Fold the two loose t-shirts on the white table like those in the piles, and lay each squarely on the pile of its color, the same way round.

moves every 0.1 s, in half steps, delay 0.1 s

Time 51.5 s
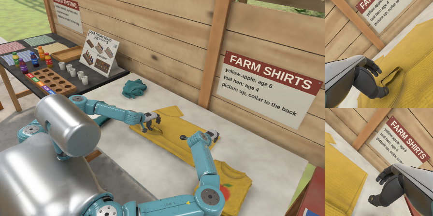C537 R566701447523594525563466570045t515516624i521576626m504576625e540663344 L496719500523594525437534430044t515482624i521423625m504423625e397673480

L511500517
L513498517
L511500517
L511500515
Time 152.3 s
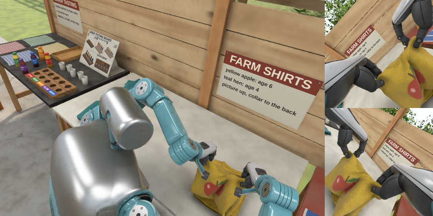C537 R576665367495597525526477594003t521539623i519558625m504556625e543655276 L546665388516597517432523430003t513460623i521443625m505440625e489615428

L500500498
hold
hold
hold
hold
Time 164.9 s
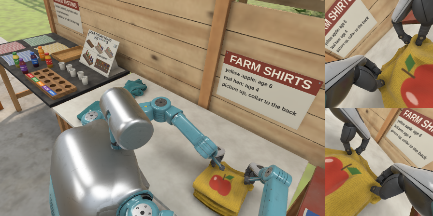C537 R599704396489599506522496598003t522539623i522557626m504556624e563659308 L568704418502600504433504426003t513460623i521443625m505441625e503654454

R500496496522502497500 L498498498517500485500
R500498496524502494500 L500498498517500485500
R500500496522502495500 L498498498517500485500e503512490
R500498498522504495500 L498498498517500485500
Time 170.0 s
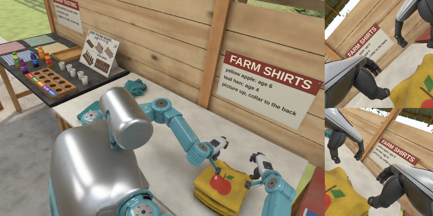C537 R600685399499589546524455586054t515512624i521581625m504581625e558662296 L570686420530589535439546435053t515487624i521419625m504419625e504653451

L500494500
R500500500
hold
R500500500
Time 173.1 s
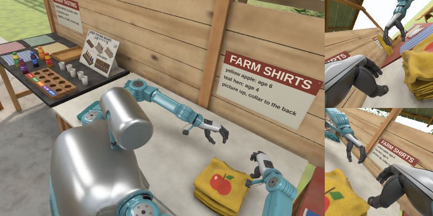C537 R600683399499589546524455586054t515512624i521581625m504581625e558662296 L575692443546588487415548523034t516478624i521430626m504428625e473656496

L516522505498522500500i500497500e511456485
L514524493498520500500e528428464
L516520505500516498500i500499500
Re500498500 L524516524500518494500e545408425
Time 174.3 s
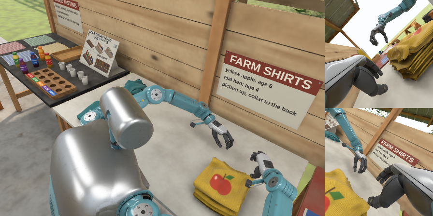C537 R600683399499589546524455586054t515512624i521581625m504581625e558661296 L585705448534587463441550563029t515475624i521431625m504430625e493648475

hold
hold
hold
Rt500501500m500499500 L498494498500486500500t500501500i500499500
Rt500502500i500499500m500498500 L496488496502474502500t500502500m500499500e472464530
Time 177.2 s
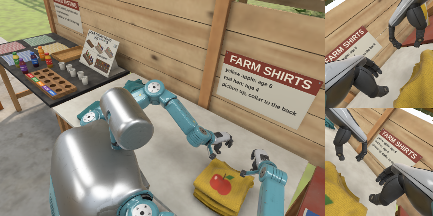C537 R605689407509593537530462588040t515519624i521574625m504574625e562659304 L578691430532593519422537449040t515480624i521426625m504426625e496637464

R507516512494504496500 L503506486498468502500e527538456
R503516510496506496500 L501508490498470502500e524542462
R500518504498504498500 L502512496500480502500e514534477
R500518502 L500516500e509528491
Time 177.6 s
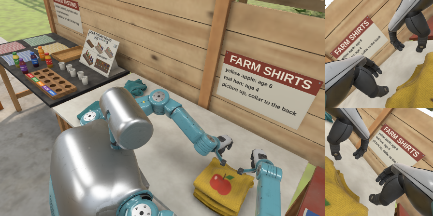C537 R606692410512594533532465588040t515519624i521574625m504574625e563657307 L578692427525594524434534433040t515480624i521426625m504426625e501644454

R500520500 L500520500e504524502
R500524500 L500522500e502522504
R500524498 L500524500e502528506
R500522498 L500524500e502526504
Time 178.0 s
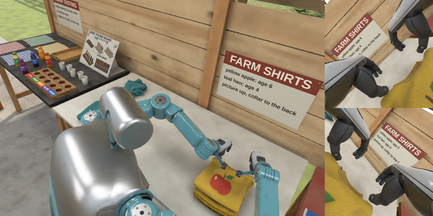C537 R606697410512594533532465588040t515519624i521574625m504574625e563659307 L578696427524594525435535432040t515480624i521426625m504426625e502649453

R500518500 L502520500e502522502
R500514500 L500514500e502520502
L500508500
hold
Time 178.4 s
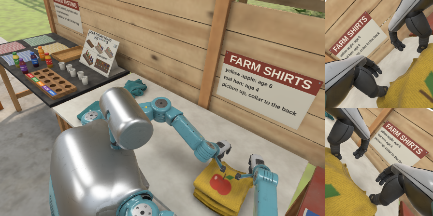C537 R606700409512594533532465588040t515519624i521574625m504574625e563660307 L578700427524594525435534432040t515480624i521426625m504426625e503655454

L500500500
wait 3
L500502500
R500502500
L500502500
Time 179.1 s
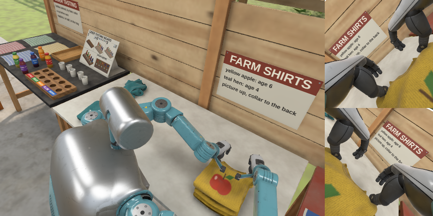C537 R606700409512594533532465588040t515519624i521574625m504574625e563660307 L578701427524594525435535432040t515480624i521426625m504426625e503655454

L500502500
L500504500
hold
L500502500
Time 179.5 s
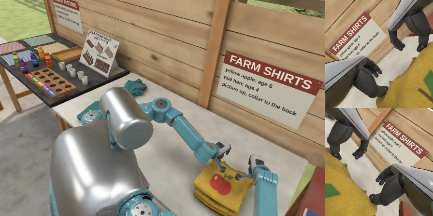C537 R606701409512594533532465588040t515519624i521574625m504574625e563661307 L578701427524594525435535432040t515480624i521426625m504426625e503655454

L500502500
hold
R500502500 L500502500
L500502500
L500504500
hold
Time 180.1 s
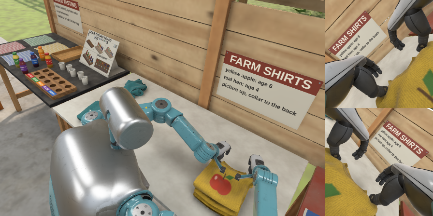C537 R606701409512594533532465588040t515519624i521574625m504574625e563661307 L578702427524594525435535432040t515480624i521426625m504426625e503656454

Lt500501501
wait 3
R500502500 L500502500t500501500
R500504498 Le500512502
R498506498 L500504500t500501499
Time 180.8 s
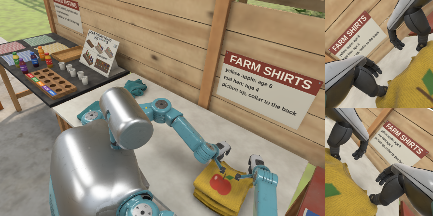C537 R606701409512594533532465588040t515519624i521574625m504574625e563661307 L578702427524594525435535432040t515481625i521426625m504426625e503656454

R498508498 L500504500e500518502
R498508498 L500504500e500518502
R500506498 L500504500t501500500e500518502
R500506498 L500504498e500516500
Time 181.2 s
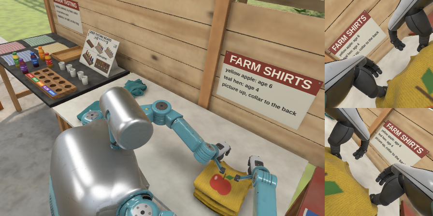C537 R606702409512594533532465588040t515519624i521574625m504574625e563661307 L578703427524594525435535432040t515481624i521426625m504426625e503660455

R498506496 L500504498e500516500
R498506498
L500502500
Lt500502500
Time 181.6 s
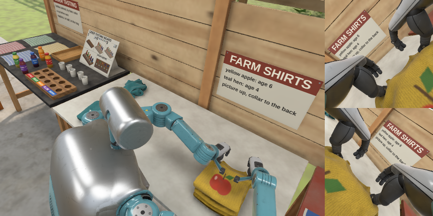C537 R605703409512594533532465588040t515520624i521574625m504574625e562662306 L578703427524594525435534432039t515480624i521426625m504426625e503662455

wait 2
Rt500499500
R500502498 L500502500t500502501
R500504498
Lt500503501
R502502502 L502502504
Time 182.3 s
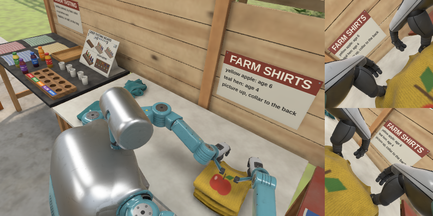C537 R605704408512594533532465588040t515520624i521574625m504574625e562662306 L578703427524594525435535432039t515480624i521426625m504426625e503662455

R504502506 L504502506
R507502508t499498500 L507502508
R507500508 L507502508
R507500508 L507502510t500502500
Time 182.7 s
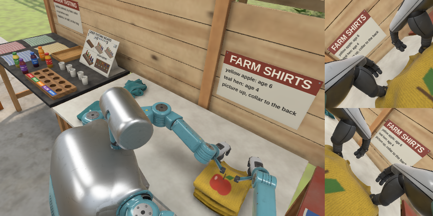C537 R606704410512594533533465588041t515519624i521574625m504574625e563662307 L579703428524594525435534432041t515481625i521426625m504426625e503662455

R505500508 L507502510
R505500508 L507502508
R504500506 L505500508t500500499
R506500506t500501500 L505500508t500499499
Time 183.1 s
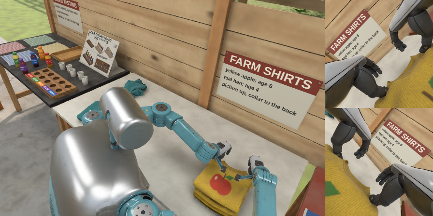C537 R607704411512594533532465588041t515518624i521574625m504574625e563662309 L580704430524594525435534432042t515483625i521426625m504426625e503663456

R507500508 L507500508
R505500508 L507500508t500499500
R505500508 L505500508t500499500
R505500508 L505500508
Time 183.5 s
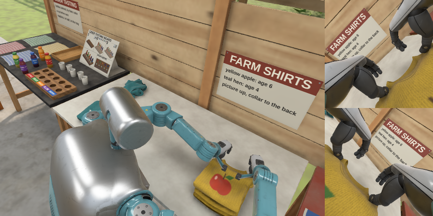C537 R608704412512594533532465588041t515519624i521574625m504574625e564663311 L581704432524594525435535432041t515482624i521426625m504426625e503663456

R504500506 L507500508
R504500504
hold
hold
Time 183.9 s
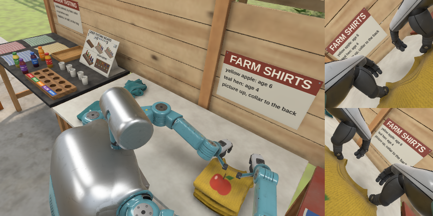C537 R609704414512594533532465588041t515519624i521574625m504574625e564663312 L582704433524594525435535432041t515482624i521426625m504426625e503663456

hold
R500494500 L500496500
R500488498 L498490500
R500482498 L498484500
R500480498 L498480500
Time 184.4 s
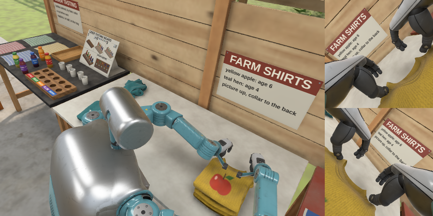C537 R609702413512594533532465588041t515519624i521574625m504574625e564662312 L582702433524594525435535432041t515481624i521426625m504426625e503662457

R500478498 L498478498
R500476498 L498476498
R500476498 L496476498
R498476496498500500500t500499500i500501500m500501500 L496476500t500501500i500499500m500499500
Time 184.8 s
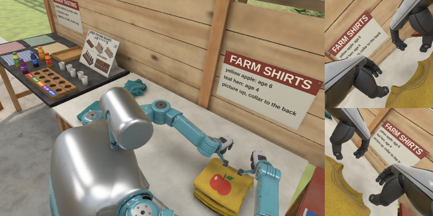C537 R609698413512594533532465588041t515519624i521574625m504574625e564661312 L581698433524594525435535432041t515481624i521426625m504426625e502660457

R496474494496500502500 L494476500498504504500
R495472490492502503500t500498500i500502500m500502500 L490474501494508506500i500498500m500498500e493478517
R491470487490502503500 L482472501493510509500
R485466481490500505500t500498500i500502500m500502500 L474468500493510509500t500502500i500498500m500498500
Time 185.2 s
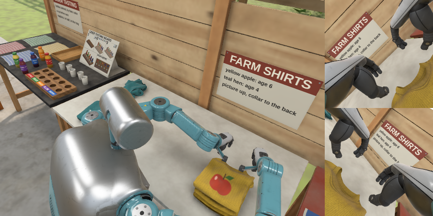C537 R608692411511595529534469589043t515518624i521576625m504576625e564658312 L580692432522595522431531434043t515482624i521424625m504424625e502657459

R480464473490500505500e493470484 L468468498495510508500
R476462468488502505500t500498500i500502500m500502500 L464466498495510508500t500503500i500498500m500498500
R472462466488502505500 L460464499495508510500
R471462464490500505500t501498500i500502500m500502500 L458464499493508511500t500502500i500498500m500498500
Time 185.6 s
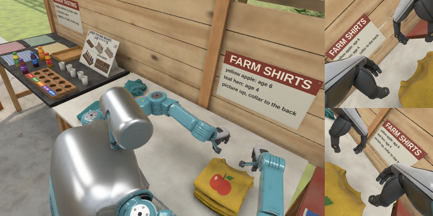C537 R603684405508597521535477591047t515516624i521578625m504578625e562652308 L572685432518597516425524438047t515484624i521422625m504422625e499653465

R471462462490500505500 L456466499493510511500e480466529
R471462460490500505500t500497500i500503500m500502500 L454466499495510508500t500502500i500497500m500498500e476452528
R469462460488500505500t500498500m500502500 L452466499495510508500i500498500e474452526
R469464460488500505500t500498500m500502500 L454468497493510511500t500502500i500498500m500498500e474458524
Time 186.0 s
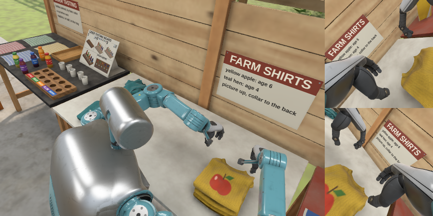C537 R597676397505599515536484592052t515514624i521580625m504580625e560648303 L563678431513599511420516443051t515486624i521420625m504420625e495646471

R471468464490502503500t500498500i500501500m500502500 L458472499493508511500t500502500e473462522
R474470466490502505500t500497500i500502500m500502500 L462474499495508510500t500503500i500498500m500498500e473460518
R476474470488500505500t500498500 L466476498495510508500m500498500e477470516
R480478475488500505500t500498500i500502500m500502500 L470480498493510509500i500498500m500498500
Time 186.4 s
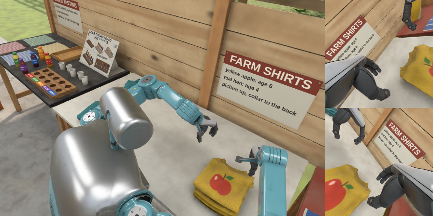C537 R591670389503600507537492593056t515511624i521582625m504582625e557645298 L553672431506600505415508448056t515489624i521418625m504418625e489637475

R485482483490502505500i500502500 L478484499493510511500t500502500i500498500m500498500
R489486487490502505500 L484488501495508510500
R495492492t500499500 L492494501496506506500
L496498500498502502500
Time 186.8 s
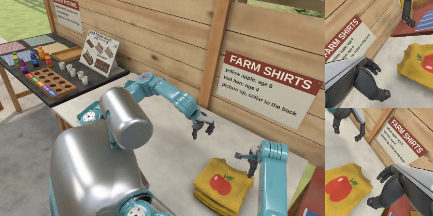C537 R588667385500600501538499592059t515510624i521584625m504584625e556642298 L549669430501600501412501453059t515490624i521416625m504416625e486636478

hold
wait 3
B500502501
B500508505
B500516511
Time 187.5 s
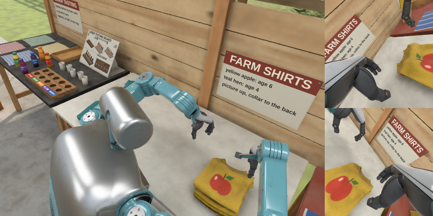C537 R588666385500600500538500593060t515509624i521584625m504584625e556642299 L548669431500600500411500454060t515491624i521416625m504416625e486636479

B499524518
B499532524
B499540528
L500500502 B498546533
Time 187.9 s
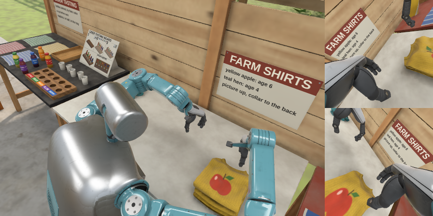C537 R582666401500600500533500594060t515509624i521584625m504584625e554642313 L540669444500600500414500449060t515491624i521416625m504416625e475636489

B497552537
B497557541
B497562544
B497565547
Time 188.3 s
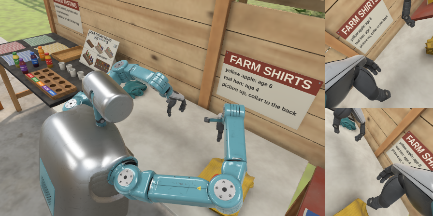C537 R565666435500600500523500597060t515509624i521584625m504584625e547642345 L518669474500600500420500440060t515491624i521416625m504416625e449636511

B496568549
B496570550
B496570550
B496569550
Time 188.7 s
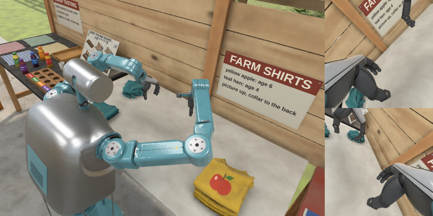C537 R540666473500600500510500600060t515509624i521584625m504584625e532642387 L489669506500600500428500430060t515491624i521416625m504416625e410636536

B496568549
B496566547
B497562545
B497558542
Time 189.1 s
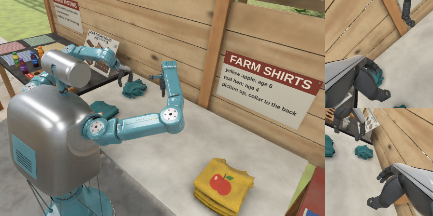C537 R501666517500600500493500600060t515509624i521584625m504584625e511642426 L445669540500600500441500419060t515491624i521416625m504416625e368636555

B498553538
B498547534
B498540529
B499533524
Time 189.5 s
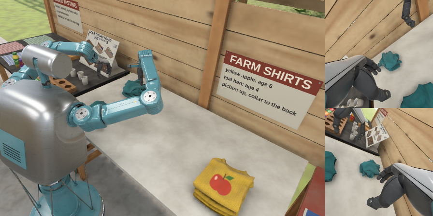C537 R473666541500600500482500598060t515509624i521584625m504584625e490642454 L415669558500600500450500413060t515491624i521416625m504416625e333636566

B500525518
B500517512
B500509507
hold
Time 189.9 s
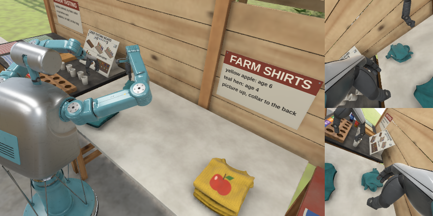C537 R453666555500600500475500597060t515509624i521584625m504584625e479642467 L394669568500600500456500410060t515491624i521416625m504416625e315636569

hold
hold
hold
hold
